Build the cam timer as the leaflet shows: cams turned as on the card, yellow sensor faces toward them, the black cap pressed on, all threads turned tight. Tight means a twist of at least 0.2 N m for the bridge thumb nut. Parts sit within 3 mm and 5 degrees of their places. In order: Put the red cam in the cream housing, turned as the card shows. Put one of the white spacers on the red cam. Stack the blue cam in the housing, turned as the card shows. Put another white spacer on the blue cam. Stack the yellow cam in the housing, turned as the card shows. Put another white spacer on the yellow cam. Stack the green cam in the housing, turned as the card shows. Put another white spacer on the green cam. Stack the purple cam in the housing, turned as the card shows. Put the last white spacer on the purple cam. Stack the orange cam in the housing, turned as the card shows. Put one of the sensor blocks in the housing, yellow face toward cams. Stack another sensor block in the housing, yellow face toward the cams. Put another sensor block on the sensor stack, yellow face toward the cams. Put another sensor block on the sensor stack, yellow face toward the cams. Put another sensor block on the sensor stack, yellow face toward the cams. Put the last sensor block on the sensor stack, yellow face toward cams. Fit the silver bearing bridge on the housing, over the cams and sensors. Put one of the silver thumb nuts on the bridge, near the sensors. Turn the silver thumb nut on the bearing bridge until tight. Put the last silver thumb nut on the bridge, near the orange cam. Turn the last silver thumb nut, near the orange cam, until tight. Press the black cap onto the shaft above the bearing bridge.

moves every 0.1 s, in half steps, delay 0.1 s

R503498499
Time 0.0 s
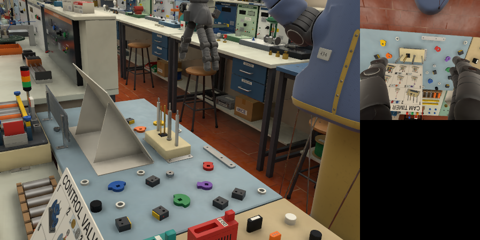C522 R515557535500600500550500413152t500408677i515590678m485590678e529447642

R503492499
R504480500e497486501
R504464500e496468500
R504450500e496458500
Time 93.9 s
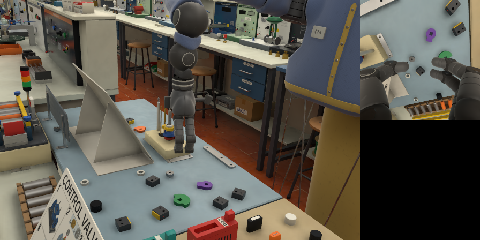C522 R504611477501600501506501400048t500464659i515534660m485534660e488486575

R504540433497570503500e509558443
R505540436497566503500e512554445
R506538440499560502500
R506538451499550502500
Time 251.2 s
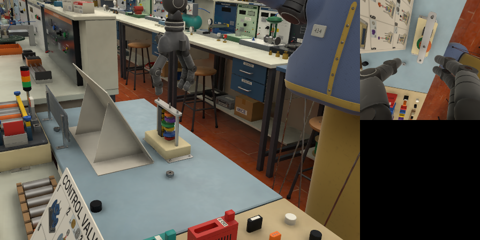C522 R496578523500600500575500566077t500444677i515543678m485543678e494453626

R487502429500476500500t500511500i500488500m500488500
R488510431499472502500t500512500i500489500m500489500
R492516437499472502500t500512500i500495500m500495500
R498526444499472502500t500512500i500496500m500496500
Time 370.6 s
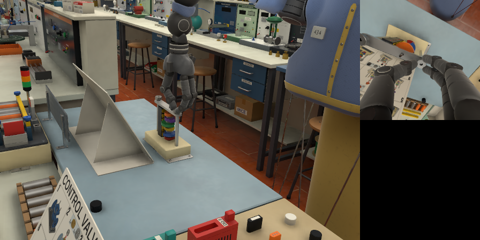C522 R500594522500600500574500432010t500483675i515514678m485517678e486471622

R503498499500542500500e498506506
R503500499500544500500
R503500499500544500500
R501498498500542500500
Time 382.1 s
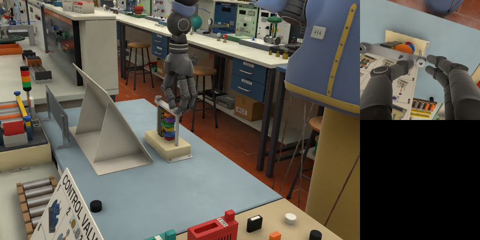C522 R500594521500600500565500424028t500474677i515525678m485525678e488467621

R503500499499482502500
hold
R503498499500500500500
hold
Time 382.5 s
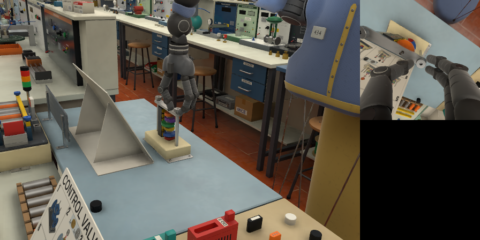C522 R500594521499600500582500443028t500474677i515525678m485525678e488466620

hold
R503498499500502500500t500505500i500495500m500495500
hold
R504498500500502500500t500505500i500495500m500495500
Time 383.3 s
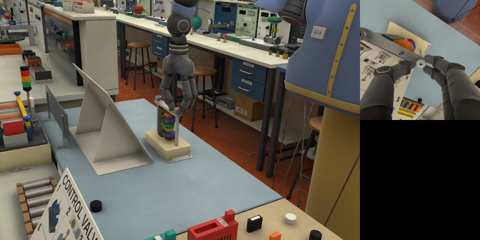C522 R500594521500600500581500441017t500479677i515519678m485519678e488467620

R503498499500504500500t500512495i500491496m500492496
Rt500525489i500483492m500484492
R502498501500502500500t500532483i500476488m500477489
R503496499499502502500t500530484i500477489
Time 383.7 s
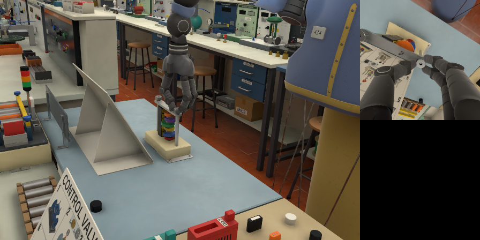C522 R500594521500600500580500440013t500480677i515517678m485516678e488467620

R504496500499506502500t500529485
R504496500500518500500
R504496500500532500500i500477490e499506504
R504496500500538500500
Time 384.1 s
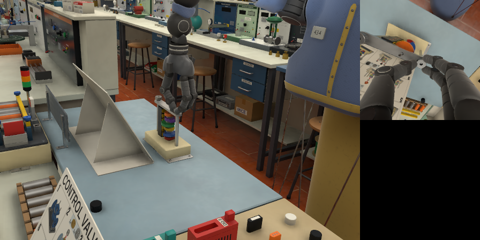C522 R500595521500600500575500434011t500482676i515516677m485515677e488467621

R504496500500538500500
R504496500500530500500
R503496499500520500500
R501496498500516500500i500480491m500477490
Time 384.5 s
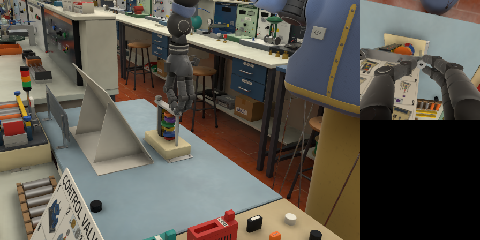C522 R500595522500600500557500418010t500482676i515514677m485516677e487469621

R501496498500514500500
R501496498500514500500
R501496498502514501500
R501496498502514501500i500482491m500475489e499498497
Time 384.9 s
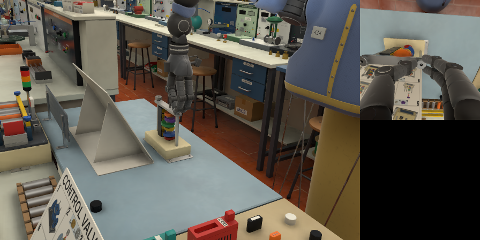C522 R500595522500600500548500412010t500483676i515513677m485517678e487470622

R501496496500514500500
R501496498499514502500
R502496501500496500500
hold
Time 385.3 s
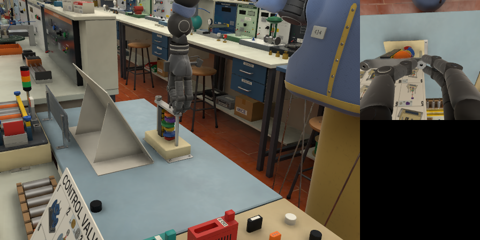C522 R500595522500600500540500408010t500483676i515513677m485518678e487469622

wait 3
Rt500519491i500488495m500482493
Rt500505498i500497499m500496499
Rt500499500i500501500m500501500
R503498499t500498500i500502500m500502500
Rt500497500i500503500m500503500
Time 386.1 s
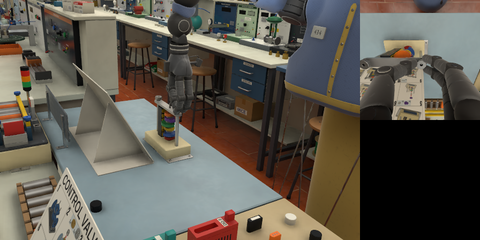C522 R500594522500600500544500410012t500482676i515514677m485519678e487469622

Rt500495500i500507500m500504500
Rt500488500i500514500m500510500
Rt500490501i500515500m500510500
Rt500491501i500509500m500506500
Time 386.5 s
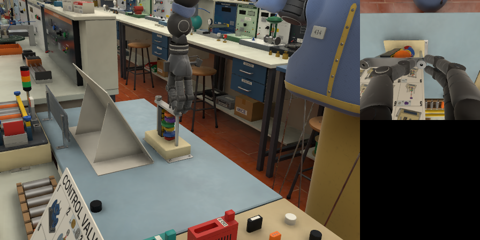C522 R500595522500600500543500410024t500476676i515521678m485524678e487469622

Rt500495501m500501500
Ri500499501
hold
R503494499i500499500
R503480499
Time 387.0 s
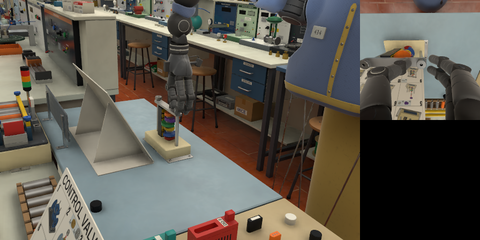C522 R500594522500600500543500410039t500468677i515530678m485530678e487469621

R502466494t500501500
R497456484500498500500t500502500
R491462469500494500500e509476478
R482486451502492501500e503490454
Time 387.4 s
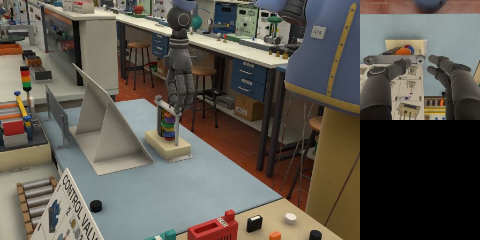C522 R500590521500600500543500410039t500467677i515529678m485529678e488466622

R474514432502488501500e494510436
R468530415500484500500e493522418
R462532402499482502500e495526406
R460532397499482502500e500528399
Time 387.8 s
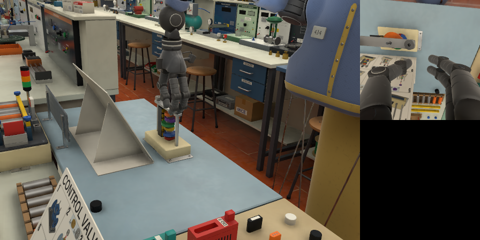C522 R495589509501600501550500413038t500469677i515529678m485529678e488466607

R457532394497480501500e506528395
R454534395497480501500e509530398
R450538400499480504500e511538397
R446542405499480504500e514542401
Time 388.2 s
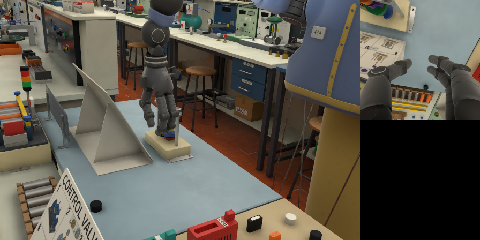C522 R484598484501600501563500423038t500469677i515529678m485529678e489471584

R441544407497480503500e518544402
R432546414497480503500e522548403
R428546419497480503500e524556402
R424548424497480503500e529562400
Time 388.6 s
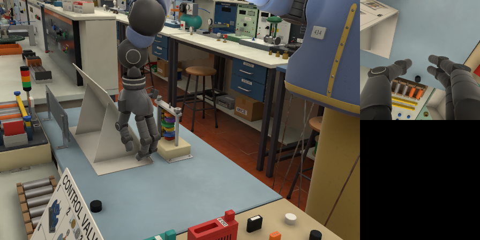C522 R471608464501600501574500433038t500469677i515529678m485529678e494480562

R424544429499480504500e534574399
R433542434499482504500e536586407
R444542444499484504500e536590417
R459542461499488504500e529590436
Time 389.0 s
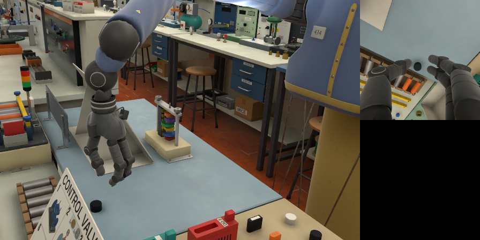C522 R455618448502600501583499445038t500469677i515529678m485529678e501494541

R475540476499494504500
R489534489499498504500
R497522497
hold
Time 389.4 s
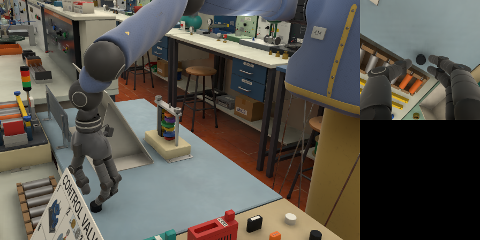C522 R448627442501600501586500449038t500469677i515529678m485529678e506508531

R504500501
hold
hold
hold
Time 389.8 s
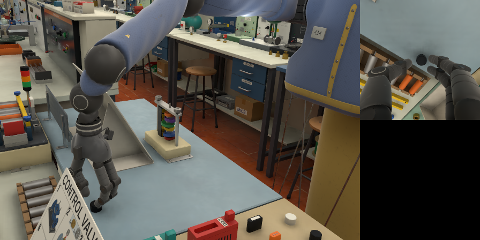C522 R448628442500600500586500450038t500469677i515529678m485529678e506509531

hold
R503498503
hold
hold
R504502500
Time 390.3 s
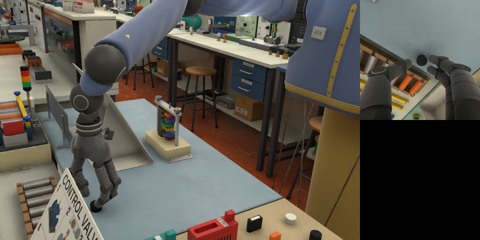C522 R448629442500600500586500450038t500469677i515529678m485529678e505509532

R507508498
R509514499
R506516500
R504516500
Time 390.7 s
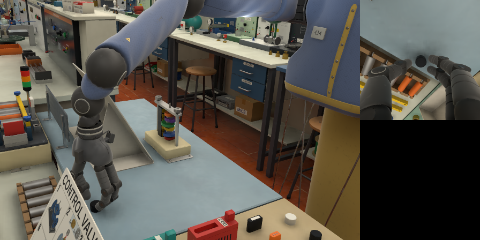C522 R448631442500600500586500449038t500469677i515529678m485529678e506510531

R504514500
R504510500
R504504501
R504500501
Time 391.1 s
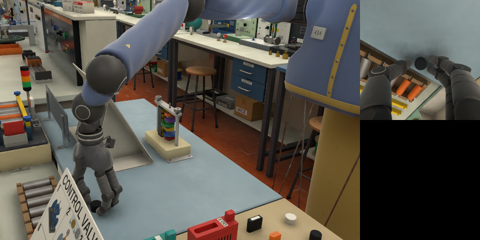C522 R448634442500600500586500449038t500469677i515529678m485529678e506513531

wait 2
Rt500506500i500496500m500495500
hold
Ri500496500m500495500
Rt500506500i500496500m500495500
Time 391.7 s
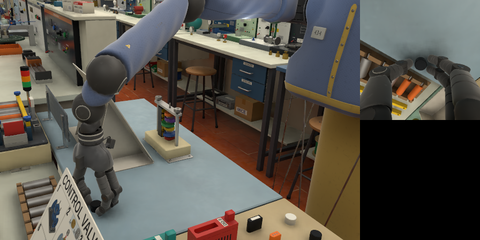C522 R448635442500600500586500449031t500473677i515527678m485526678e506513531

Rt500506500i500496500m500495500
Ri500496500m500495500
Rt500501500i500496501m500499500
Ri500496500
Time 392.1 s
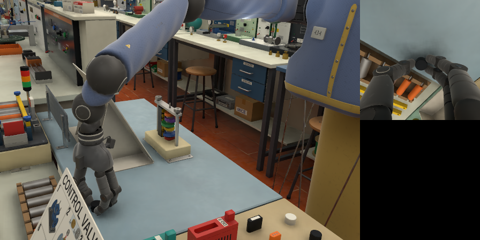C522 R448635442500600500586500449022t500478677i515523678m485522679e506513531

Ri500495500
Rt500513495i500493497m500490497
Rt500524490i500485494m500481493
Rt500527488i500483493m500479492
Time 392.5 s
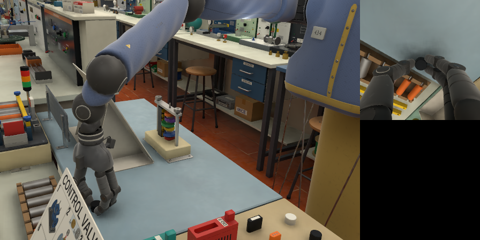C522 R448635442500600500586500449021t500478677i515520678m485522678e506513531

R504490501500498500500t500522490i500485494m500482493
R505476504i500484494m500481493
R511458511500496500500t500521491
R520442525500490500500
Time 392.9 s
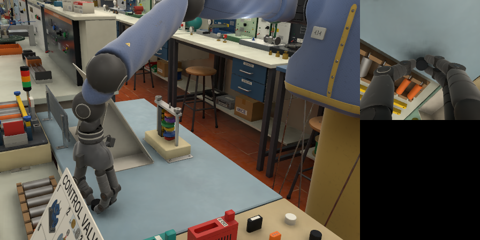C522 R449633442500600500587500450017t500481676i515520678m485521678e505511532

R534434545500480500500t500523490i500483493m500480492
R549434562501470498500
R560436572501464498500t500525488i500480492m500478491
R565436576501462498500t500528486i500478491m500475490e474418584
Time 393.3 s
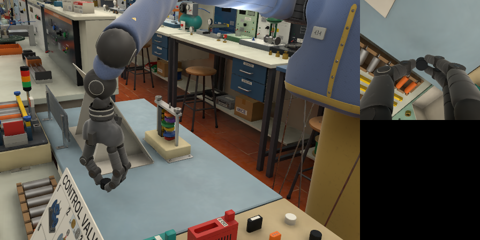C522 R455620451499600500593501463017t500481676i515520678m485521678e498496547

R564434578501460498500t500529485i500477490m500474489
R564434580503460497500
R560436585503462497500
R555438587501464496500
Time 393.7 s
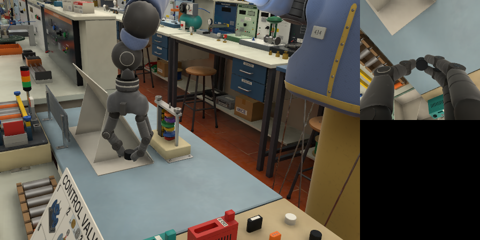C522 R469606468498600500600502492017t500481676i515520678m485521678e493477567

R551440592501466496500e497442587
R545442594503466497500e501442586
R540446598503468497500e502450591
R533452605503470497500e503456599
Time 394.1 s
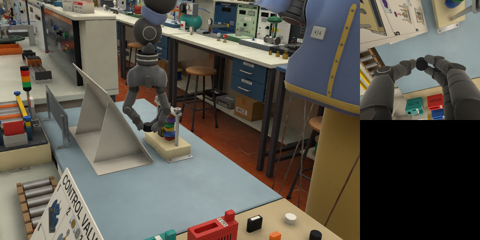C522 R478595485499600499599501515017t500481676i515520678m485521678e492463587

R527458609503474499500e504464602
R525464610503478499500e506472603
R526472606501480496500e504486602
R530482597501482496500e493520602
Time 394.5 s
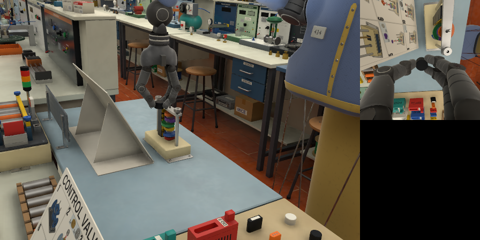C522 R485585511498600499593502537017t500481676i515520678m485521678e493454611

R529492582503486499500e491530584
R525504563503490499500e497520559
R522510543503492499500
R515514523t500526488i500479491m500476490
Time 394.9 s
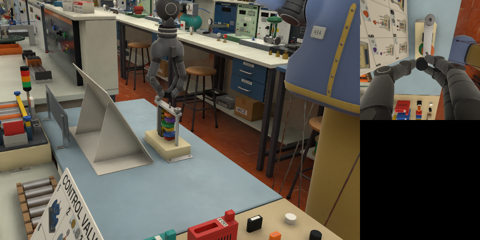C522 R491583529499600499588501547017t500481676i515520678m485521678e493457630

R509512510503498499500t500521491i500483493m500480492
R505506504t500520492i500484494m500481493
hold
hold
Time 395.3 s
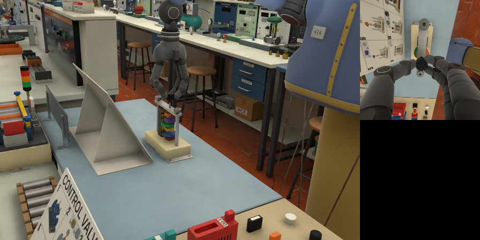C522 R493586532500600500587500549017t500481676i515520678m485521678e493458632

hold
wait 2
R501496496
hold
R503498497
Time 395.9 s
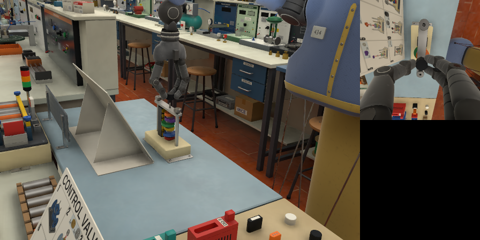C522 R493586532500600500587500549017t500480676i515520678m485521678e493458632

hold
hold
R503504503
R502512505
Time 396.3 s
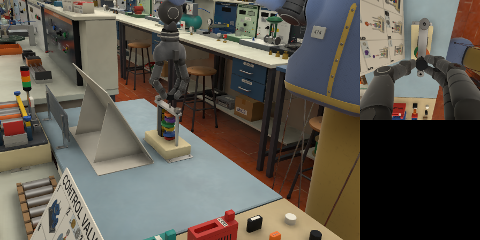C522 R493586532500600500587500549017t500480676i515520678m485521678e493458631

R502514505
R502510501
R503508499
R503506499
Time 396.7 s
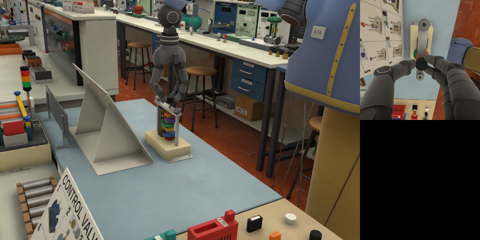C522 R493590533500600500587500549017t500480676i515520678m485521678e492460632

R504506500
R503506499
R503508499i500484493
R503508499
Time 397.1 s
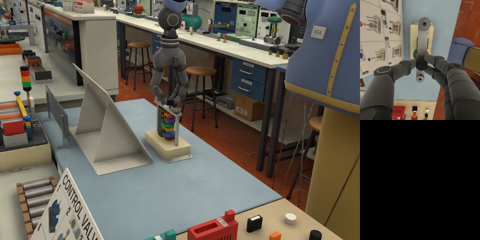C522 R493592533500600500587500549017t500480676i515520678m485521678e491461631

R503508499
R503508499
R504510500t500523490i500481493m500479492
R502512501t500526488i500479492m500477491
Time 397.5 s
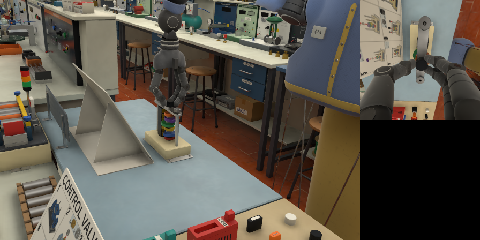C522 R493593533500600500587500549017t500480676i515519677m485521678e491462631

Rt500529486i500477491m500475490
R502510501i500477490
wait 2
R503508499t500515494i500488496m500487496
R503504499t500500501i500500501m500499500
R503502499t500498500i500501500m500501500
R502500501t500497500i500502500m500502500
R502498501t500497500i500503500m500503500e502498501
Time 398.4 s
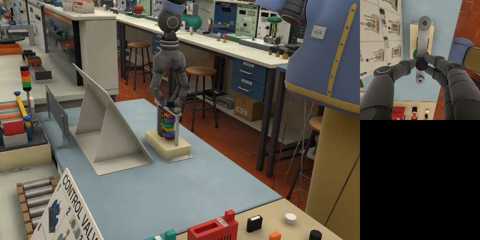C522 R493593533500600500587500549020t500479677i515521678m485522678e490463631

R504494500t500491500i500508500m500507500
R504482500t500483500i500519500m500517500
R505468504t500477500i500526500m500525499
R512450513t500482500i500518500m500518500
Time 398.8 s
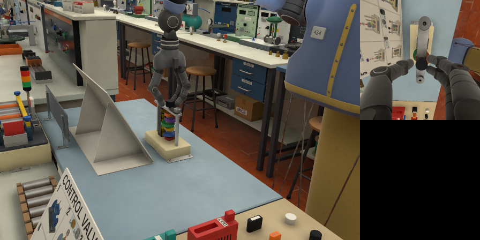C522 R493593533500600501587500549030t500473677i515526678m485527678e491461631

R518436526i500509500m500509500
R530430546e527466559
R539430562e532468574
R543440568t500499500e530480578
